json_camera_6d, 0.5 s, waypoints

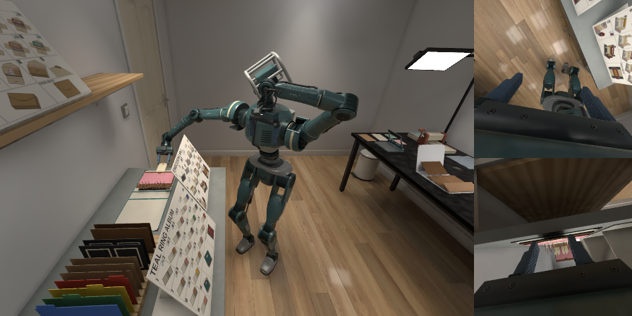R -520 34 1496, 3 88 -47, 100 2 9, 55. L 113 -93 930, -2 87 50, -75 -34 57, 110. Base. Camera 1649, 2 -87 -50
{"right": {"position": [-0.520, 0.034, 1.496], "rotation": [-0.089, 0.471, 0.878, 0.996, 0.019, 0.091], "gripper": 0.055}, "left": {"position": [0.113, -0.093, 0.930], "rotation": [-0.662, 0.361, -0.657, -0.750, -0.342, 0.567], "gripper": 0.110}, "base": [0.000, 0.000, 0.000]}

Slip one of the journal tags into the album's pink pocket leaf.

{"right": {"position": [-0.520, 0.044, 1.487], "rotation": [-0.088, 0.475, 0.876, 0.996, 0.020, 0.090], "gripper": 0.050}, "left": {"position": [0.112, -0.093, 0.930], "rotation": [-0.662, 0.361, -0.657, -0.750, -0.342, 0.567], "gripper": 0.110}, "base": [0.000, 0.000, 0.000]}
